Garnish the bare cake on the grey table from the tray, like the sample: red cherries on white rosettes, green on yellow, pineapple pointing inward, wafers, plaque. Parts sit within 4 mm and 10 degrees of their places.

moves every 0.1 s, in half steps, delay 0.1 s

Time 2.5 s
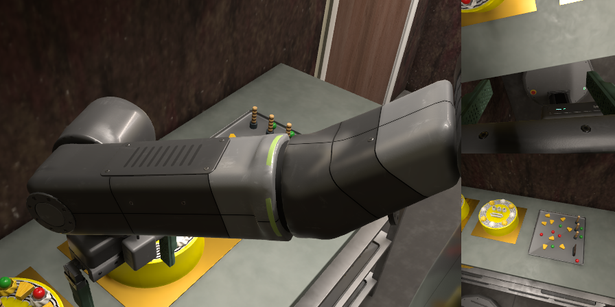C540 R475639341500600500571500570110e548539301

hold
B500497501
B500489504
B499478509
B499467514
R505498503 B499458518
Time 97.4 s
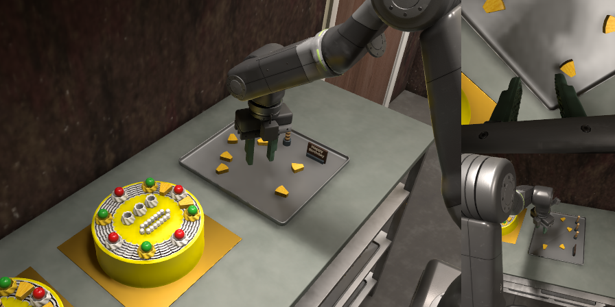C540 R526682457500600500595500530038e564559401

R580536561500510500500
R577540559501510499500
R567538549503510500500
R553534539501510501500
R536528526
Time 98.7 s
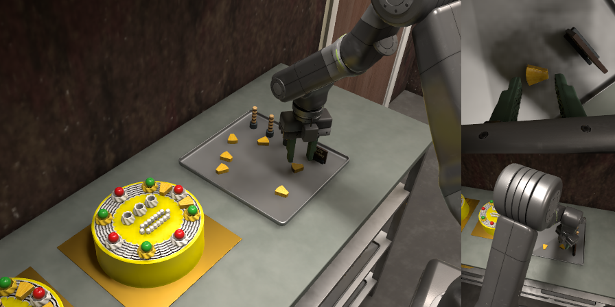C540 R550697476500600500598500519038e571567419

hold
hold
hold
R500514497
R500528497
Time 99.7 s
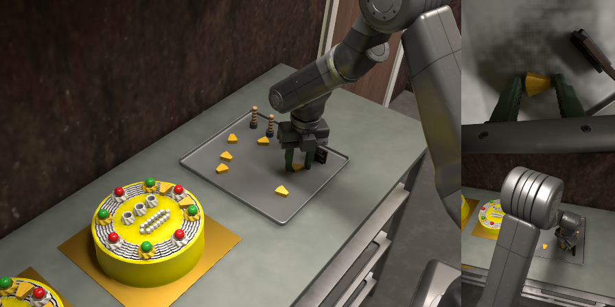C540 R550704475500600500598500519037e568571423

hold
hold
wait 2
R500484497
R497466494
R483450486500498500500
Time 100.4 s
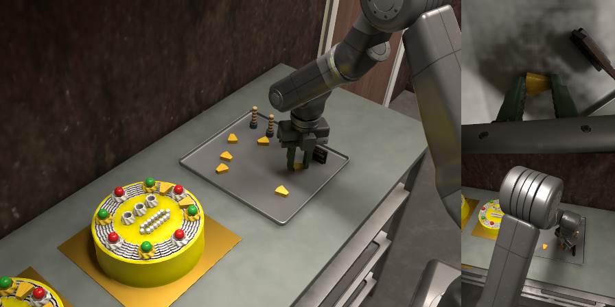C540 R549701475500600500598500519028e569569421

R465442473500494500500
R441440458500492500500
R425444446500492500500
R418452439500494500500
R416456437500494500500
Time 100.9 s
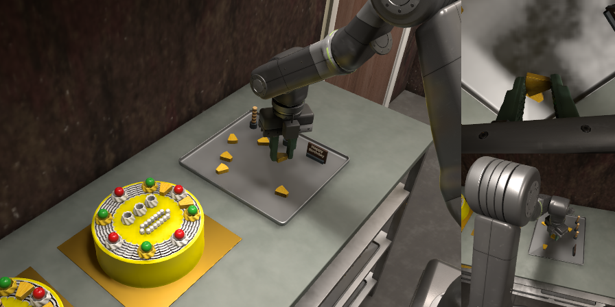C540 R533686463500600500597500525028e566562407

R415462439500492500500
R413466437499492501500
R412470436499494501500
R412472436500494500500
R412474436500492500500
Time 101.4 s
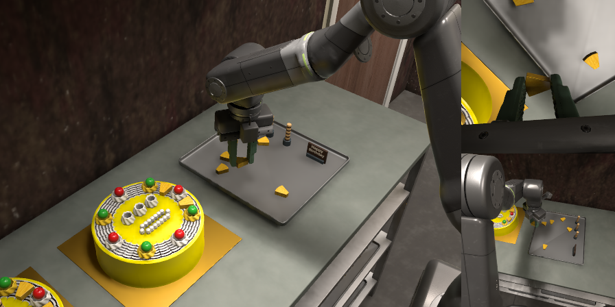C540 R509677447501600500595499531028e559560395

R412476436499492501500
R412480436499494501500
R412482436500494500500
R410484435501492501500
R409486436500492503500
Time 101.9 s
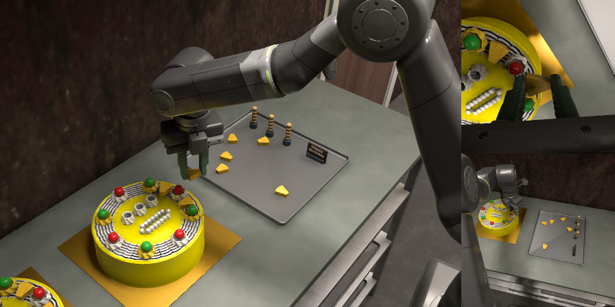C540 R486672431501600500593499537028e551563387

R409488436499494501500
R410494435499494501500
R410500435500492500500
R413506437500492500500
R426516447499492501500
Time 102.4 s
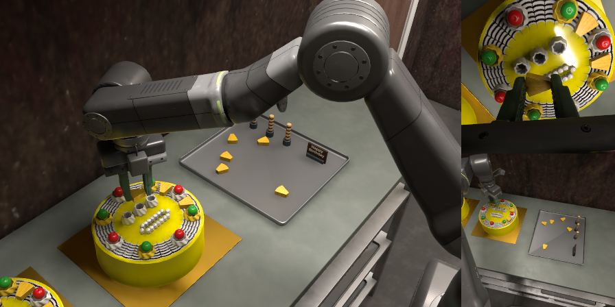C540 R461671413501600500590499543028e539571379

R442524459499494501500
R465528476499496501500
R484526488
R496514496
hold
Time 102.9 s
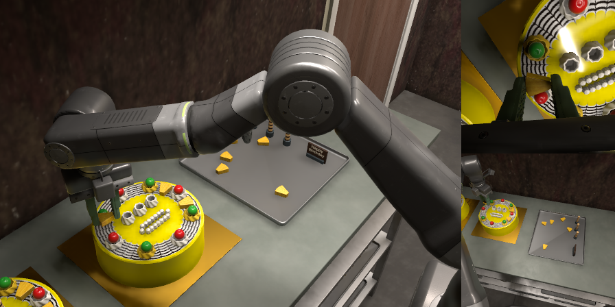C540 R449678405500600500588500547028e529582375

hold
R504498501
hold
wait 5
R504498501
hold
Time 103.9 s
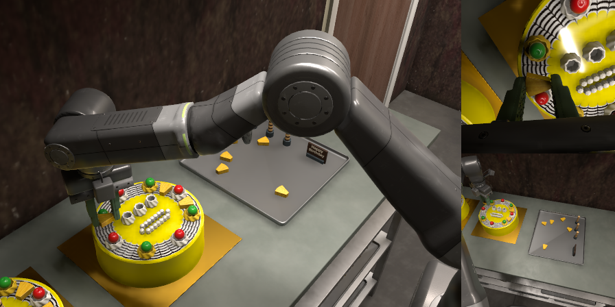C540 R450678405500600500588500547028e529582375

hold
hold
R501514501
R501530501
R503534500
R501526499
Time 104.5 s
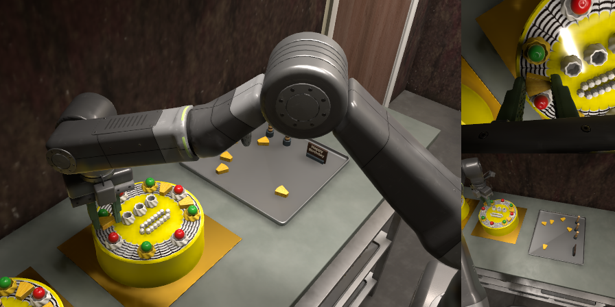C540 R450682405500600500588500547028e527584375

R501514499
R501506501501500501506
hold
R503498500
hold
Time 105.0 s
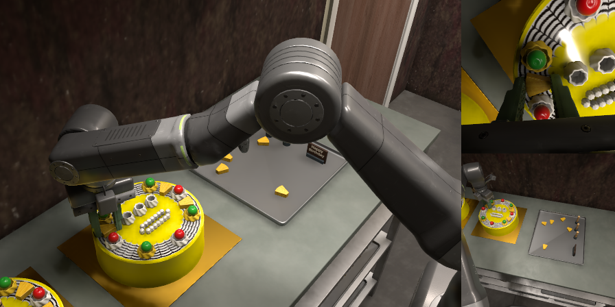C540 R450686405500600500588500547028e527584375

hold
hold
R503484500
R504468501500498500500
R512450514500496500500
R523444528500494500503
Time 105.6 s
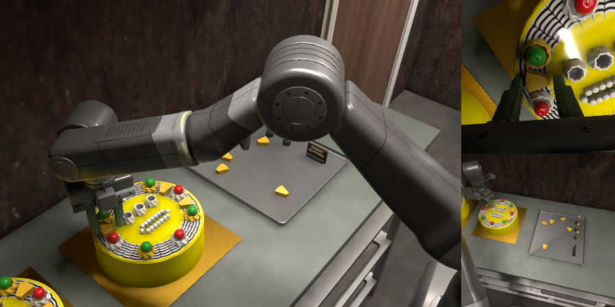C540 R450683405500600500588500547034e528583375

R543450551500492500500
R559462569500492500500
R566478579500492500500
R567490580500492500500
R567500580500494500500
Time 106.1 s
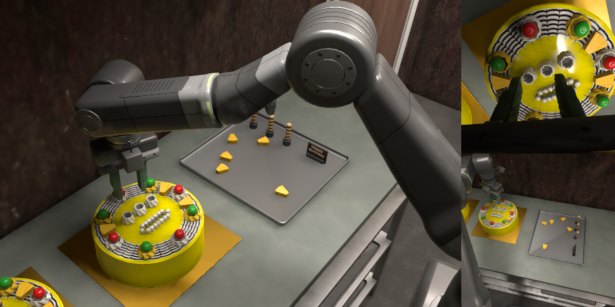C540 R462672420500600500585500553037e537574382

R567504580500492500500
R566512579500492500500
R566516579500492500500
R566520579501492499500
R565524577501492499500
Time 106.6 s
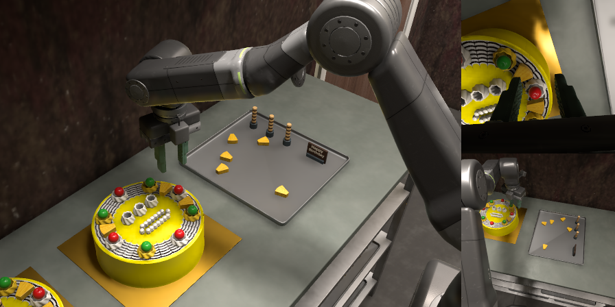C540 R481675444499600500580501560037e546571395

R563532576500492500500
R562536575500494500500
R560544570500494500500
R556552566501492499500
R544554552501492499500
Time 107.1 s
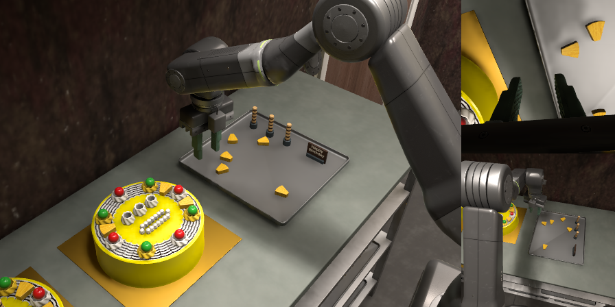C540 R498685464500600499576501565037e549575409

R532552536501492501500
R518542519
R507530507500498500500
R501514501
R501504499
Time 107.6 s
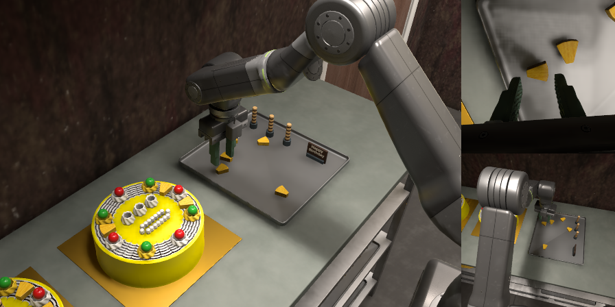C540 R503697472500600499572501569037e548581414

hold
hold
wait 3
R500498497
hold
hold
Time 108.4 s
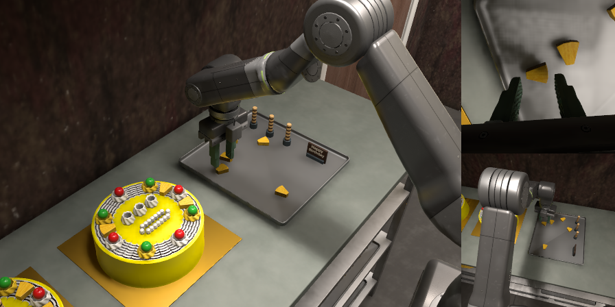C540 R503697472500600500572500569037e548580414

hold
R500514497500502500500
R500528497500504500500
R499532499
R500524500500502500490
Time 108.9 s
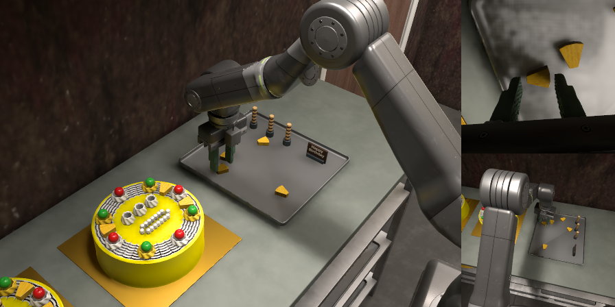C540 R503702471500600499574500568037e546583415

R501514499
R501506499
hold
hold
hold
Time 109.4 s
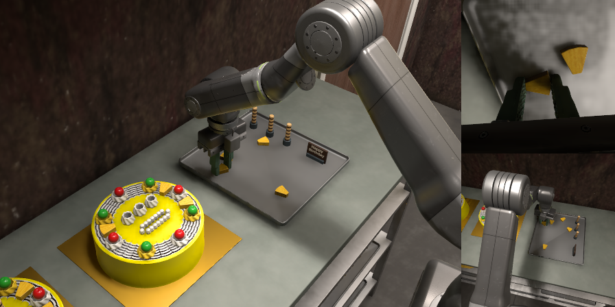C540 R503704471500600499574500567028e545585416

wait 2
R501484499
R500468494501504501500
R495454479501516501500
R492446459501530499500
R485442437500536497500
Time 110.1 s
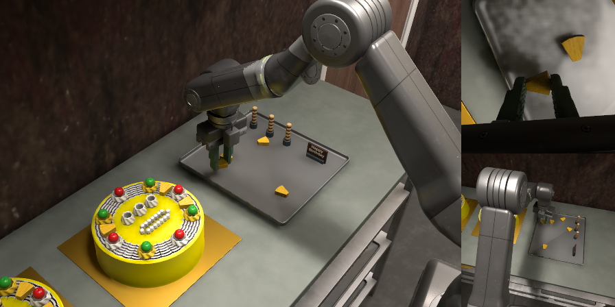C540 R502695467500600500582500558028e548578411

R481442421500538500500
R479446414500538500500
R479450411500538500500
R478454410500538500500
R479458409499536501500
